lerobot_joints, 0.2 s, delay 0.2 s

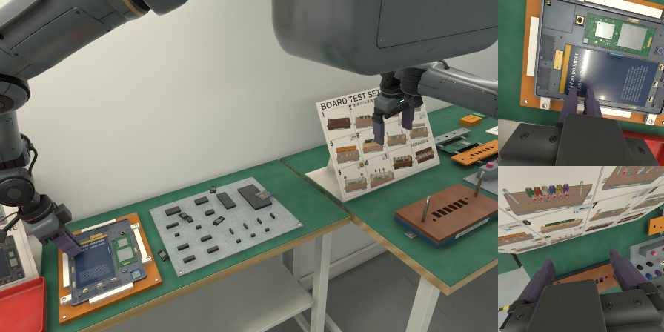R joints -35 10 8 135 3 -100 -1, 239 -351 175, 1 -20 -98, -4 -98 20, 94. L joints 49 58 -91 52 -49 20 -5, 396 534 32, 0 -26 -97, -100 0 0, 15. Torso joints 597. Base. Camera -362 405 587, 78 -38 -49, -46 -89 -6
{"right_j1.pos": -34.6, "right_j2.pos": 9.8, "right_j3.pos": 7.5, "right_j4.pos": 134.6, "right_j5.pos": 2.7, "right_j6.pos": -100.2, "right_j7.pos": -1.0, "right_grip.pos": 100, "left_j1.pos": 48.6, "left_j2.pos": 58.4, "left_j3.pos": -91.3, "left_j4.pos": 51.8, "left_j5.pos": -49.0, "left_j6.pos": 20.0, "left_j7.pos": -4.9, "left_grip.pos": 16, "t1.pos": 597.4, "forward.pos": 0.0, "left.pos": 0.0, "turn_left.pos": 0.0}

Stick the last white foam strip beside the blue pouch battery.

{"right_j1.pos": -34.6, "right_j2.pos": 9.8, "right_j3.pos": 7.5, "right_j4.pos": 134.6, "right_j5.pos": 2.7, "right_j6.pos": -100.2, "right_j7.pos": -1.0, "right_grip.pos": 100, "left_j1.pos": 48.1, "left_j2.pos": 57.4, "left_j3.pos": -91.5, "left_j4.pos": 50.2, "left_j5.pos": -48.4, "left_j6.pos": 20.4, "left_j7.pos": -5.1, "left_grip.pos": 15, "t1.pos": 597.4, "forward.pos": 0.1, "left.pos": 0.1, "turn_left.pos": 0.0}
